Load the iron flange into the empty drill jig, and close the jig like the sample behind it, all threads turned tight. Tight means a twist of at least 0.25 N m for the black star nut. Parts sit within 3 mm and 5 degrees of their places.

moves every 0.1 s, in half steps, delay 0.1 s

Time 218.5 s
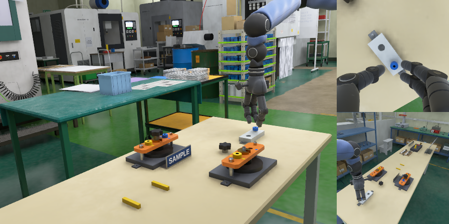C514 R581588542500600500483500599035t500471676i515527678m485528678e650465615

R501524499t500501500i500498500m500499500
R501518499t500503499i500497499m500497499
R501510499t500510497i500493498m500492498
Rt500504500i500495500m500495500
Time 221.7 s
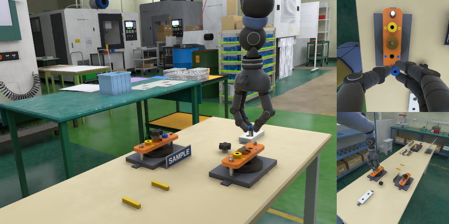C514 R560573476500600501425499567007t500486674i515513676m485517677e594444568

R501526499e494524506
R503510503t500521490i500485494e502514510
R501498499t500518491i500488495m500480491e503504508
Rt500514494i500491497m500484493
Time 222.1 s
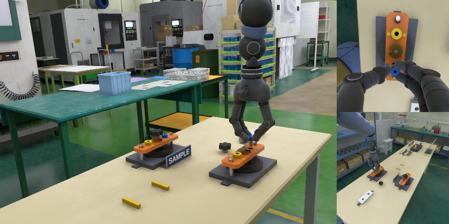C514 R559579474500600500424500565007t500486674i515513676m485517677e590447566

R501496496500500500500
hold
R501498499501500501500
R503504500506500506500
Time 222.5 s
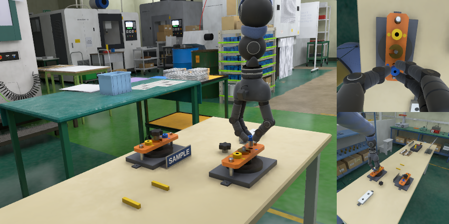C514 R559579473500600500424500565008t500485675i515513677m485517677e590447566

R503506497509500508500
R504508496
R504506496
R503508500
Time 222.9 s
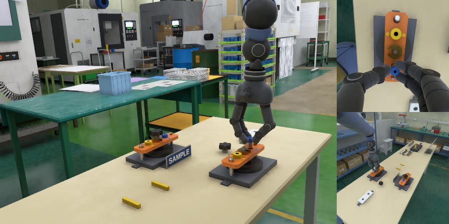C514 R559580473496600504424494565008t500485675i515513677m485517677e588447563

R501508499
R501508499
R503508497
R503508497
